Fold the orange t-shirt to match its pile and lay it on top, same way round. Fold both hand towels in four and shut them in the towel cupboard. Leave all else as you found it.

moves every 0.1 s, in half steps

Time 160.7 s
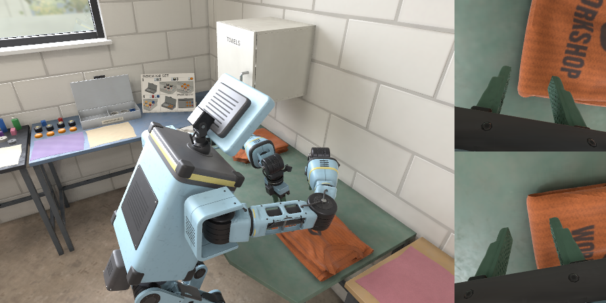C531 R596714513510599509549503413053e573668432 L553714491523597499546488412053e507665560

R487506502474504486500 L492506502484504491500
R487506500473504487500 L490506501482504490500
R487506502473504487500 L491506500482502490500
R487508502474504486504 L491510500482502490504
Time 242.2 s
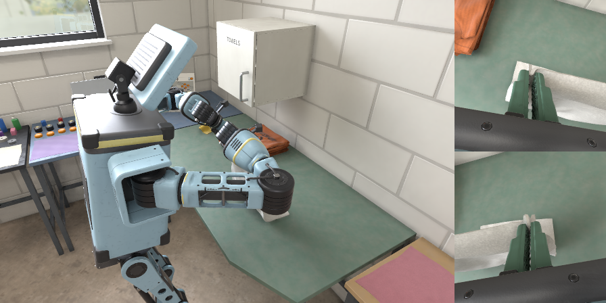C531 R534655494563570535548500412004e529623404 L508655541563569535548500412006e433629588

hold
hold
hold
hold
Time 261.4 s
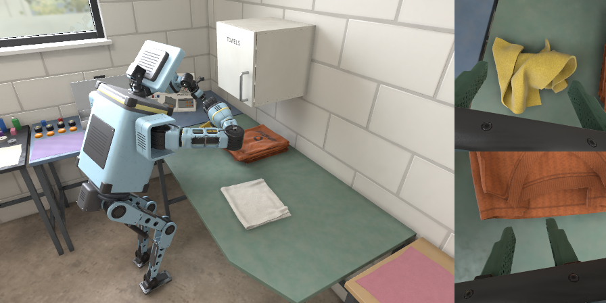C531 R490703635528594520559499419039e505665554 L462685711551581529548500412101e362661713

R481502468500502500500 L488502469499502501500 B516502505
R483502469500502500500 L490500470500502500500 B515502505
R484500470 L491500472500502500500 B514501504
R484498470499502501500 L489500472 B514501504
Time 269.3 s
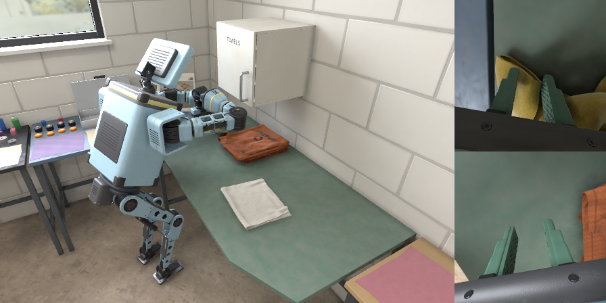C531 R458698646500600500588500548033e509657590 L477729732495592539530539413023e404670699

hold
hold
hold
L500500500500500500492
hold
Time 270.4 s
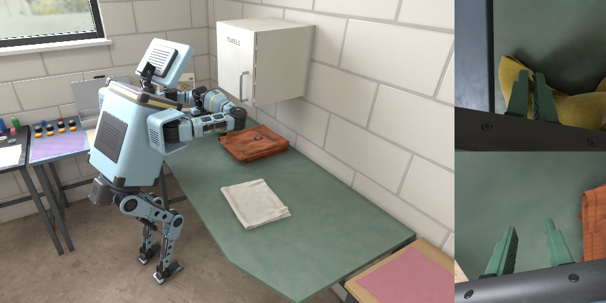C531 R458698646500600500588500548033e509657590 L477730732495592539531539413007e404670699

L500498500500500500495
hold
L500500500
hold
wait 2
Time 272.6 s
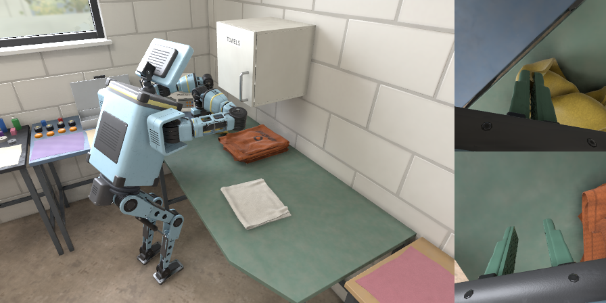C531 R458698646500600500588500548033e509657590 L463707741500599513590505456004e389661713

L479476512496470493500
L480478511494472494500
L487486507496484496500
L496496501499494499500
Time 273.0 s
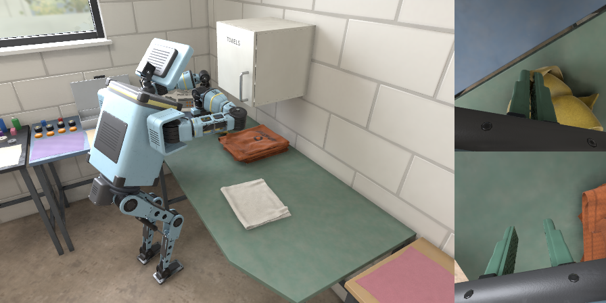C531 R458698646500600500588500548033e509657590 L459703743503599510596500474004e384660716

L500502500
hold
hold
hold
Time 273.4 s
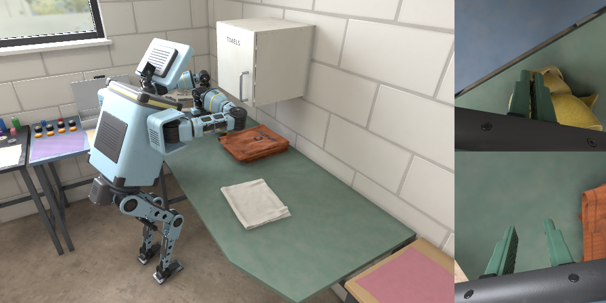C531 R458698646500600500588500548033e509657590 L459703743502599510597500474004e384660716

hold
hold
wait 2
Re497524506
Re496548507
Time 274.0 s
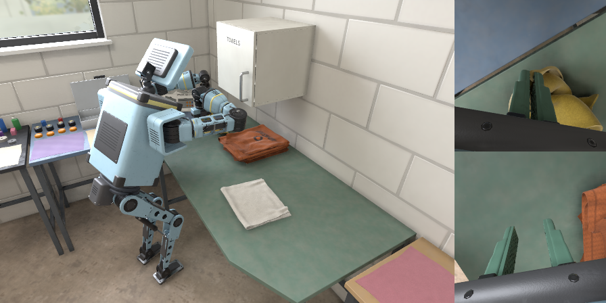C531 R458698646500600500588500548033e509659590 L459703743502599510597500474004e384660716

Re491556511
Re488556511
Re486558511
Re487542510
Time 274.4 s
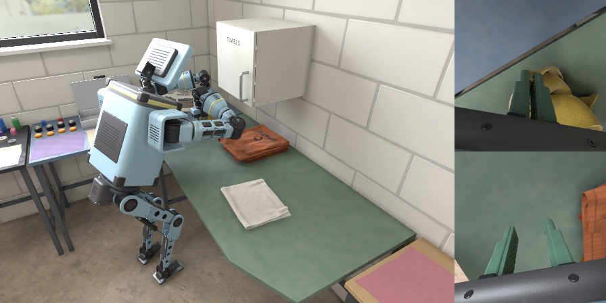C531 R458698646500600500588500548033e507672592 L459703743502599510597500474004e384660716

hold
hold
hold
hold
R497516520e500490506
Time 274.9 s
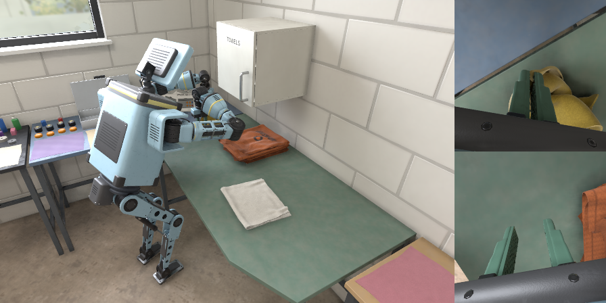C531 R458698646500600500588500548033e506674593 L459703743502599510597500474004e384660716

R494532539e498474516
R491538548e497466520
R489536546501502501500e494466523
R491536545e491466525
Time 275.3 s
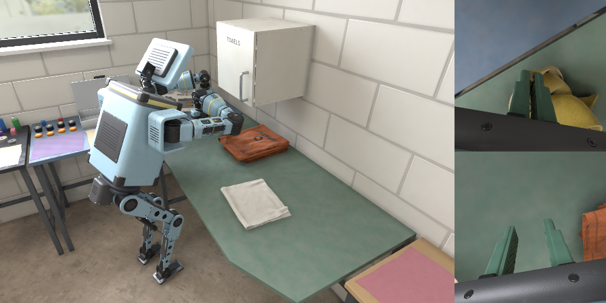C531 R456705656500600500588500547033e505667597 L459703743502599510597500474004e384660716

R491536545e487482527
R492536547e481504529
R492536547500502500500e478512532
R497528555
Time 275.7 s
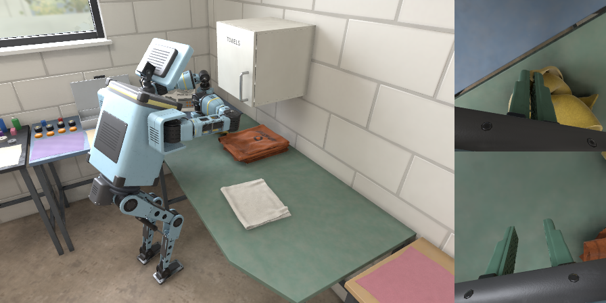C531 R455714666500600500589500546033e501666604 L459703743502599510597500474004e384660716

R504520565501502499500
R507518568501504499500
R506518569
R506516569500502500500
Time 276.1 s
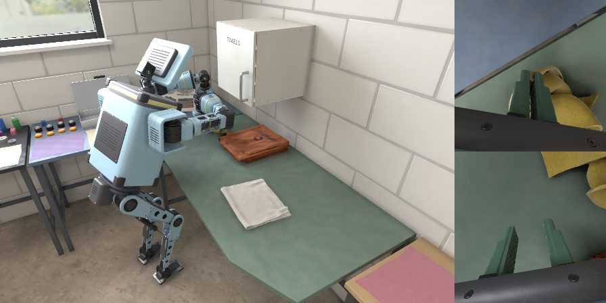C531 R456718681500600500590500545033e493667613 L459703743502599510597500474004e384660716

R508516569500504500500
R508516569
R507516565503502500500
R503510538503502500500
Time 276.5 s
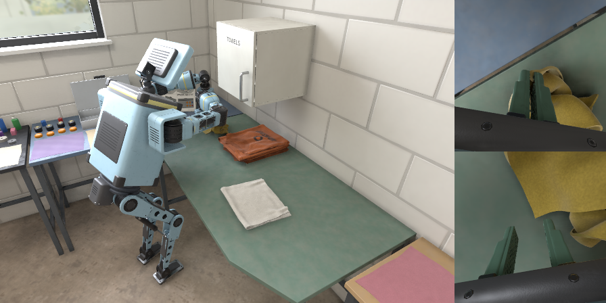C531 R457721694500600499590501543033e483668623 L459703743502599510597500474004e384660716

hold
R501498501
hold
hold
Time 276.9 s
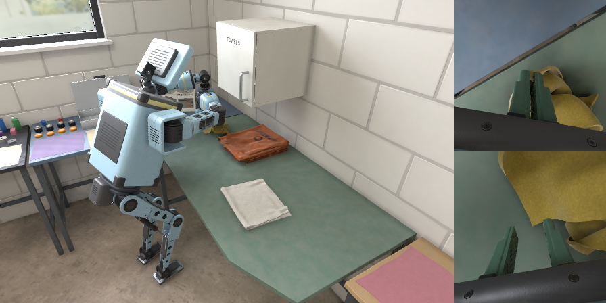C531 R457722697500600500591500542033e482668624 L459703743502599510597500474004e384660716

hold
hold
R506510500499498499500
R511520503499496499500
R511524503500494500500
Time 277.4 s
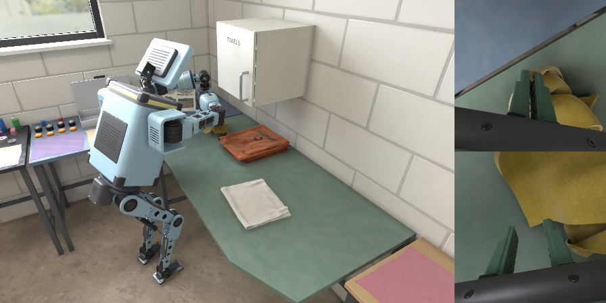C531 R458724698500600500590500543033e482669624 L459703743502599510597500474004e384660716

R511524503500494500503
R514524503500494500500
R511524503500494500500
R508524503
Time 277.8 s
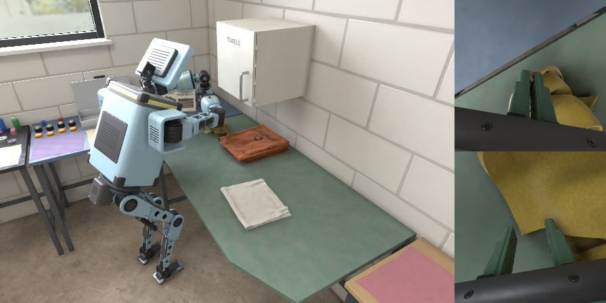C531 R461729698500600500588500548036e481671624 L459703743502599510597500474004e384660716

R506522503
R506524503
R504524502
R503514500
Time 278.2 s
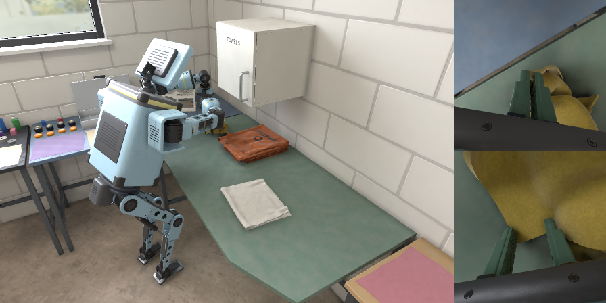C531 R462733699500600500588500548036e480673624 L459703743502599510597500474004e384660716

hold
hold
hold
R501512499
R501512499497500500495 L501500501
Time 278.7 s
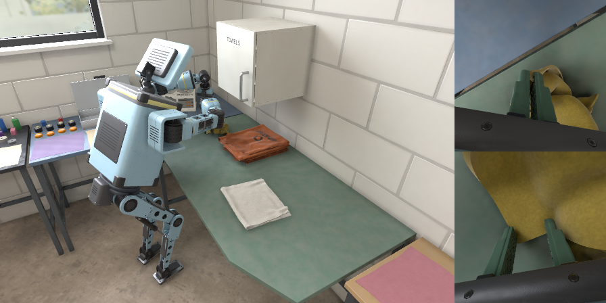C531 R462733699501600501588499548036e480673624 L459703743502599510597500474004e384660716

hold
hold
hold
R500510497499500501494
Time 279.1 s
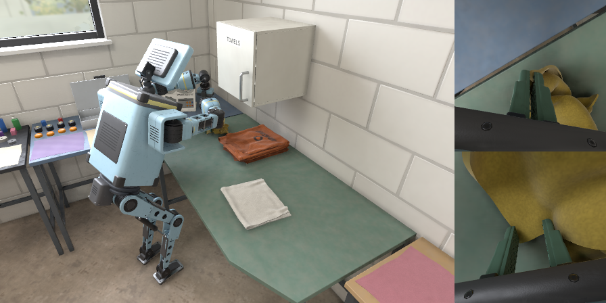C531 R463733699501600501588498548026e480673624 L459703743502599510597500474004e384660716

hold
R499510499497500503495
hold
R497510497499498501494
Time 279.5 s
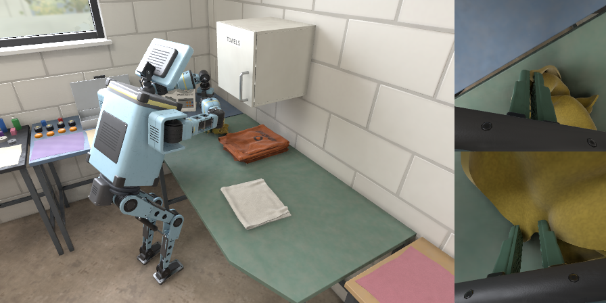C531 R463733699501600501588499548016e480673624 L459703743502599510597500474004e384660716

hold
R499510496499500501494
hold
R499510496497500503497
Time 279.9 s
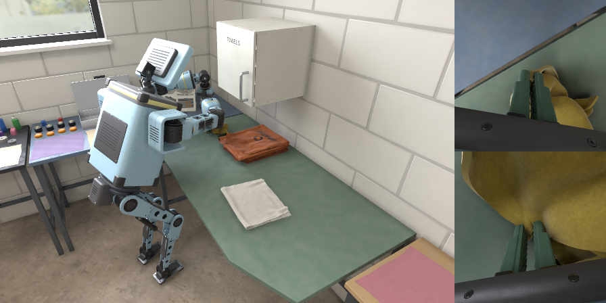C531 R463733699501600501588498548005e480673624 L459703743502599510597500474004e384660716

hold
hold
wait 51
R496492490 L489502494500488500500
R495474483 L478502488500478500500
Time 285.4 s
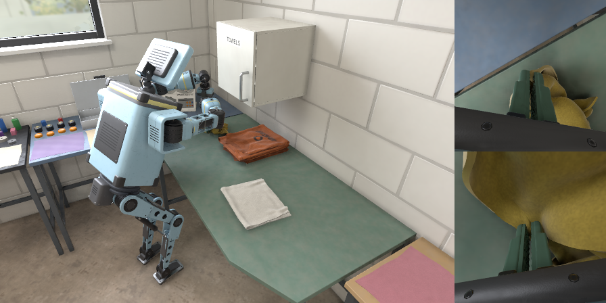C531 R462732699500600500588499548005e481673623 L458703742502599510597500478004e383661717

R495460480500500500495 L473500487499474499500
R495456480500500500500 L473500487499474499500
R496456482 L475502485500474500500
R495458483 L473502484500474500500
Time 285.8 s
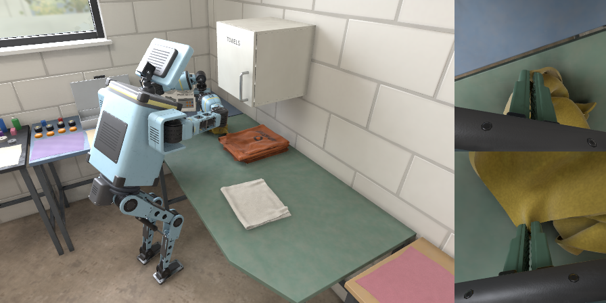C531 R461723694501600501588499548005e486669621 L452703740501599510600499497004e377663720

R495464480500498497500 L468496481497472497500
R496466479502496496500 L462492478496472493500
R496468479501496496500 L461492477496472490500
R496468479501496496500 L461492477495472491500
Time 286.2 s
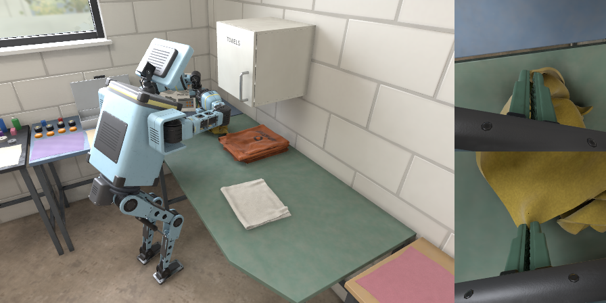C531 R460716690503600502586496550003e489665618 L444702735504599509598494518004e367665723

R498468477503496494500 L462492475495472491500
R498470477503496494500 L462492475495470491500
R496468479503496494500 L461492477496470490500
R496468479501496496500 L461492477497472491500
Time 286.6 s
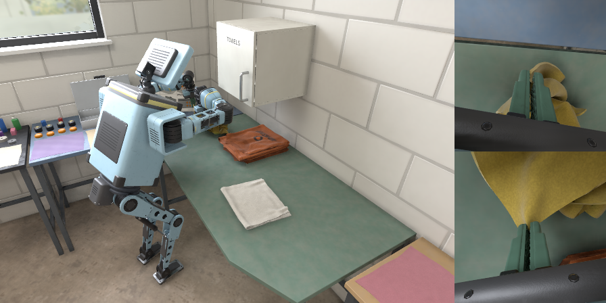C531 R460709685507600504585491553003e493661615 L436700730509599508591488539004e357668726

R496470479500494494500 L461492477496472493500
R498472480502494493500 L465492478496474493500
R499482487 L479496487497484494500
L493498496499494499500
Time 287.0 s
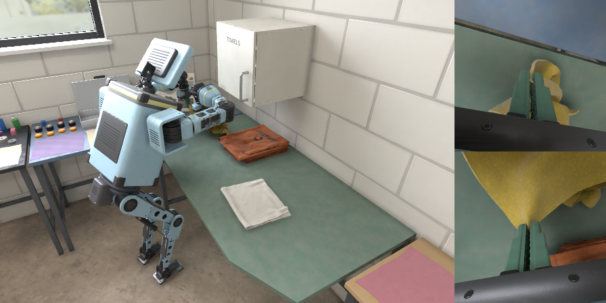C531 R459703681511599506582488555003e495657613 L429698725514599508582484555004e349669727

R500500500
hold
hold
L500500500
hold
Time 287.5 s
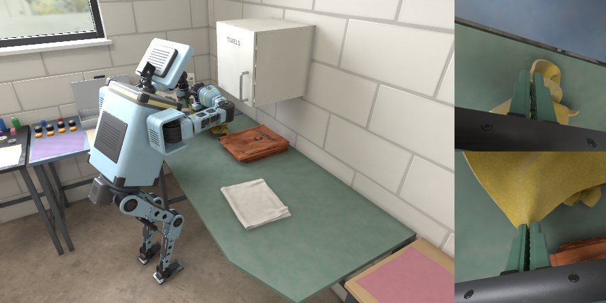C531 R459703681511599505582488555003e495657613 L429698725513599508582485555004e349669727

hold
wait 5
B497500499
B486499497
B471498495
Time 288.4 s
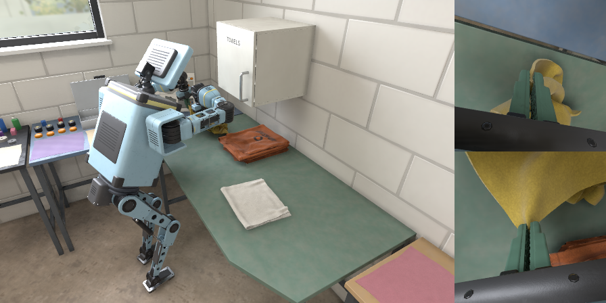C531 R458704678511599505583488555003e493657611 L428699723513599507583486555004e348669725

B457498492
B448498490
B445497490
B447497490
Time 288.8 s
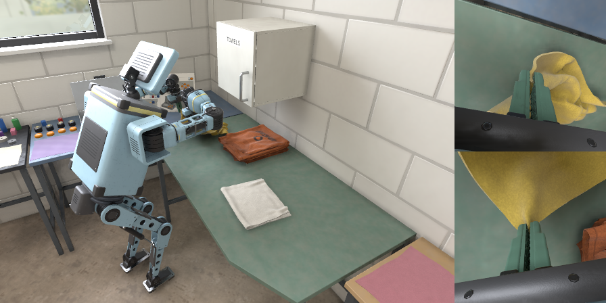C531 R446703660511599505584488553003e480657592 L417698706513599507584485552004e338669710

B454498491
B466499493
B481499497
hold
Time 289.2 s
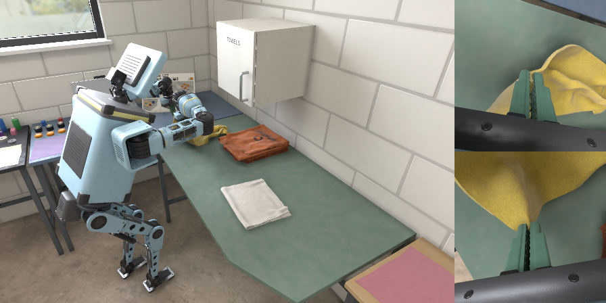C531 R436703646512599505585487551003e469657577 L409698692514599507585484551004e329669699

hold
hold
hold
hold
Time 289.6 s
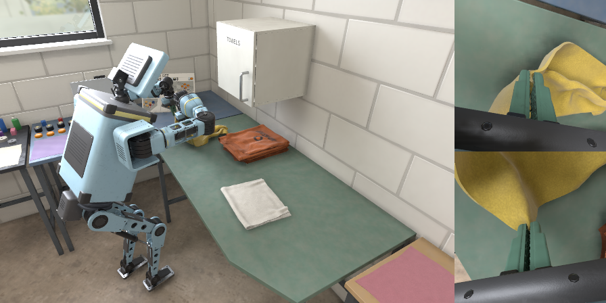C531 R437703647511599505585488551003e470657578 L410698693513599507585485551004e330669699

hold
hold
hold
hold
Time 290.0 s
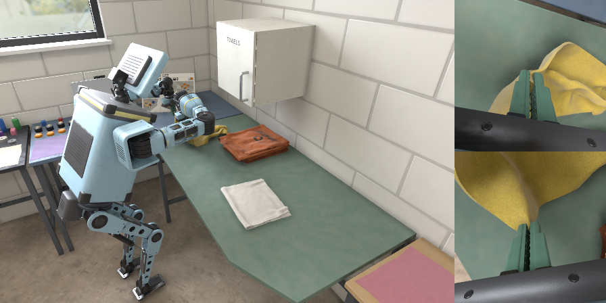C531 R437703647511599505585488551003e470657578 L410698693514599507585485551004e330669699

R500496500 L500496500
R500486500e499488499 L500486500e503494497
R500470500501500499500e494474497 L500470500501500499500e503482494
R500456500e493458496 L500456500e501466493
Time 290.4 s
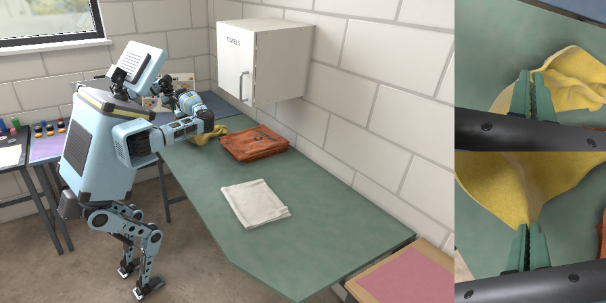C531 R437698647512599505585487551003e469654577 L410693693514599507585484551004e330667698

R500448500501500499500e491450495 L500446500e503460491
R500444500e491446495 L500442500501500499500e504456490
R501448501e490448493 L501448499e500454492
R500460500e490456493 L500460500e498458490
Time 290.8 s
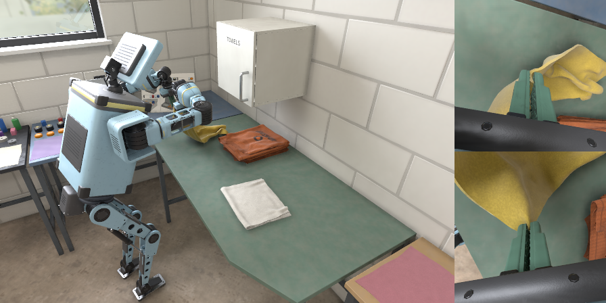C531 R438686647512599506585487551003e467643576 L410681693515599508585483550004e330657696

R500462500501500499500e488454492 L500460500e497458489
R500460500e486452492 L500458500e495454487
R499456499e484450491 L500456500501500499500e494452486
R499460499e481450491 L499460499e494454483
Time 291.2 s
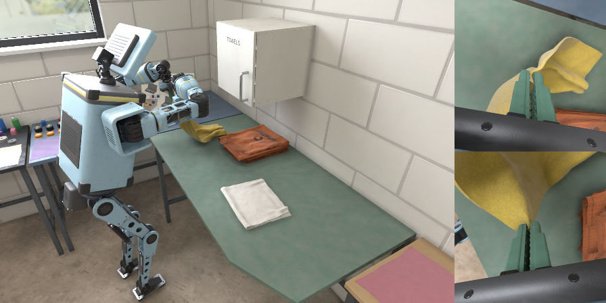C531 R437676647513599506585486551003e464632574 L410671693515598509585482550004e330647694

R500462500e477450489 L499462499e495454482
R500464500e476452488 L500464500e495452479
R500472500e471456487 L500472500e495454476
R500486500499500501500e467466488 L500488500499500501500e496462472
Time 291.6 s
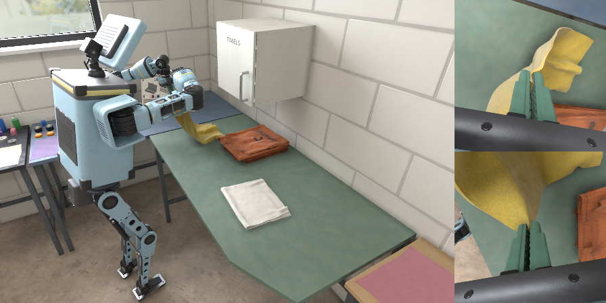C531 R437670647513599506585486551003e459622572 L410665693515598508585483550004e329637689

R500504500497500503500e477486495 L500506500497498503500e499482480
R499512499 L501514501e501500493
R501510499 L500510500499500501500e501508501
hold
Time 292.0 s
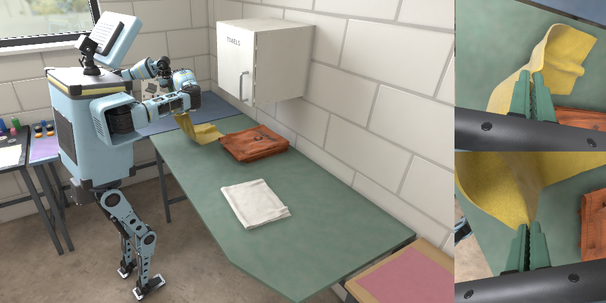C531 R438671647511599505585488551003e456621571 L410666693513599507585485551004e329635686

hold
hold
hold
L501498501
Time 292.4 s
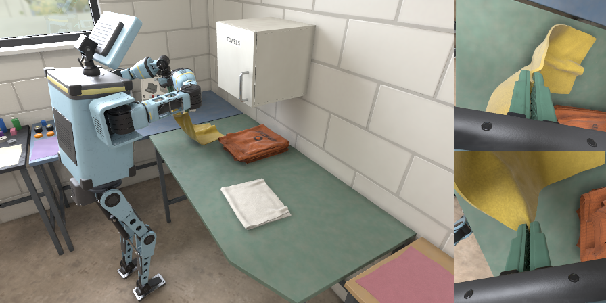C531 R437671647511599505585488551003e456620571 L410666693513599507585485551004e328635687

hold
R504488498501498499500 L503488497501498499500
R520464494505494491500 L507468490505494491500
R532442489510490487500 L511452486510490487500
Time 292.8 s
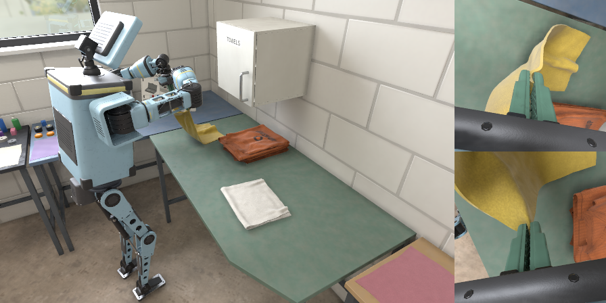C531 R440666646515599508583483553003e457618570 L411662692517598510583480553004e329634687

R534434488511488486500 L514446483510488487500
R534434488511490486500 L515446481510488487500
R535434489511490486500 L514446483510490487500
R535436489511488486500 L512446484510490487500
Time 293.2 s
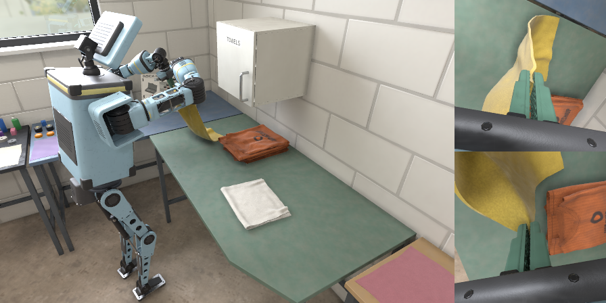C531 R448651644524595518576470558003e461610563 L414650688525595519576469557004e330630687

R534436488511488486500 L512446484510488487500
R532432489512490484500 L512442484512490487500
R526430486514494485500 L514434483512494487500e508462500
R522428485512496487500 L514430483511496486500e506448500
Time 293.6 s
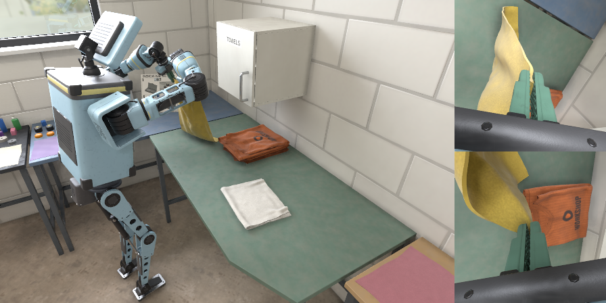C531 R454637641533590529568457559003e464603555 L416637685533590529568456559004e332624687

R521426484512498487500 L514426483511498486500e507452498
R521426484512498487500 L514428483512498487500e513460495
R521428484511498486500 L515428484512498487500
R521426484512498484500 L515426484514498485500
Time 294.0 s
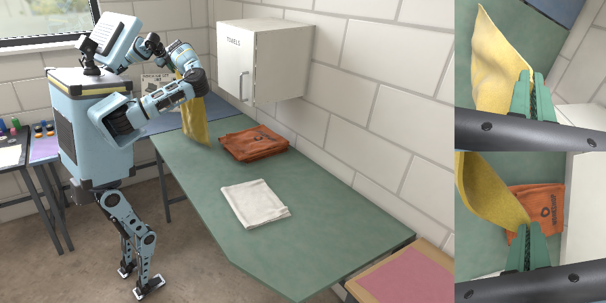C531 R459621637541583537562445556003e466596549 L420621681541583537562445555004e334615686

R521426484514498485500 L512426484512496484500
R519428482512498487500 L512428484514496485500
R519426482511498486500 L514426483514498485500
R517438488510498487500 L511438486511498488500
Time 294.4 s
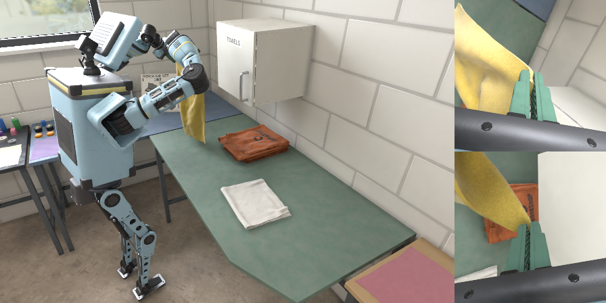C531 R463605633549575545554434551003e466590543 L422605677549574546554433551004e338607683

R508466494507498493500 L505466494
hold
R501500501 L500500503
L500498500
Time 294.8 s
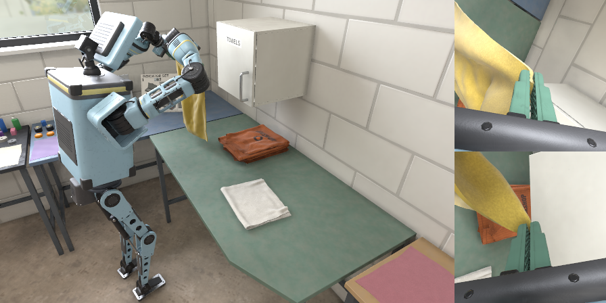C531 R464603633550573547553432551003e466589541 L423603677549573547554432550004e339605682

hold
hold
hold
L500500500
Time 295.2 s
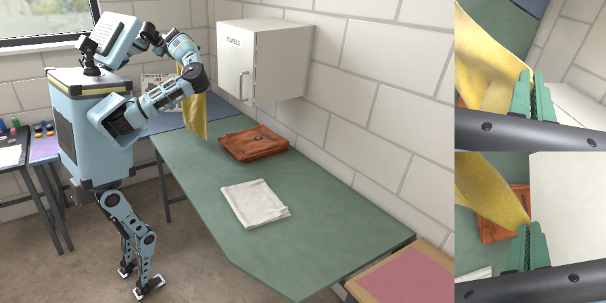C531 R464602633550573547553432550003e466589541 L423602677549573547554432550004e339605682

hold
hold
hold
hold
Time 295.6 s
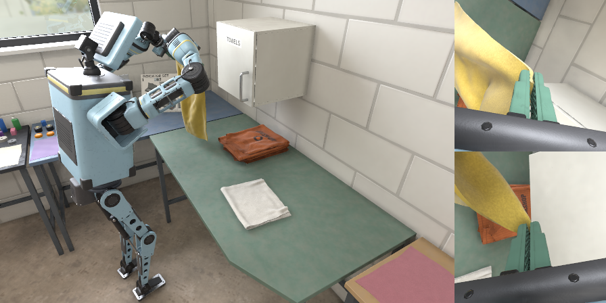C531 R464602633550573547553432550003e466589541 L423602677549573547554432550004e339605682

hold
hold
hold
hold
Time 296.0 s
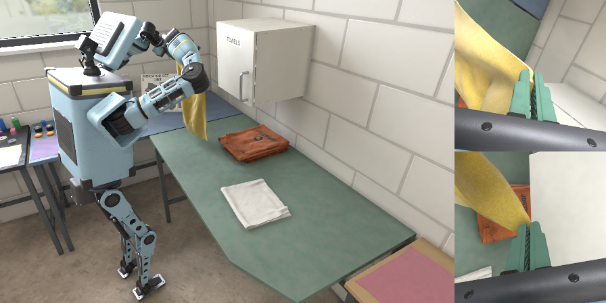C531 R464602633550573547553432550003e466589541 L423602677549573547554432550004e339605682

hold
hold
hold
hold
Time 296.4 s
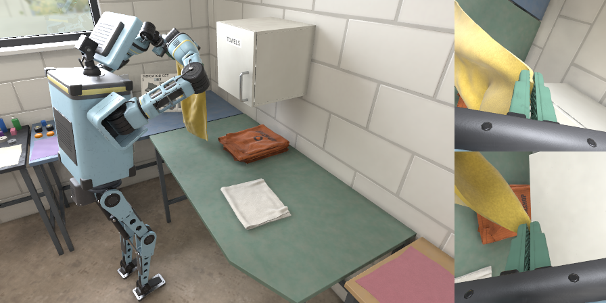C531 R464602633550573547553432550003e466589541 L423602677549573547554432550004e339605682

hold
hold
hold
hold
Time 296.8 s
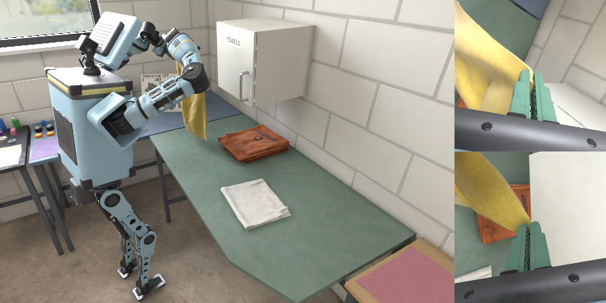C531 R464602633550573547553432550003e466589541 L423602677549573547554432550004e339605682

hold
hold
hold
hold
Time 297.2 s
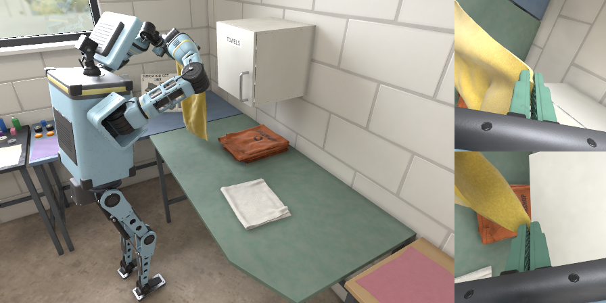C531 R464602633550573547553432550003e466589541 L423602677549573547554432550004e339605682

hold
hold
hold
hold
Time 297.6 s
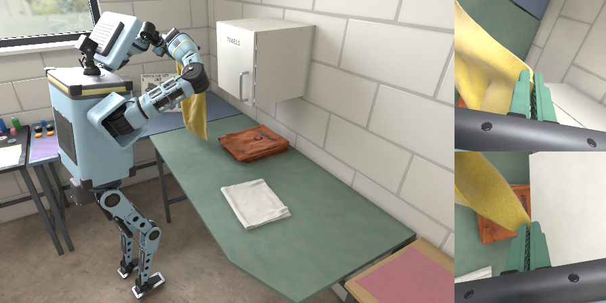C531 R464602633550573547553432550003e466589541 L423602677549573547554432550004e339605682

hold
hold
hold
B499499499
B495495496
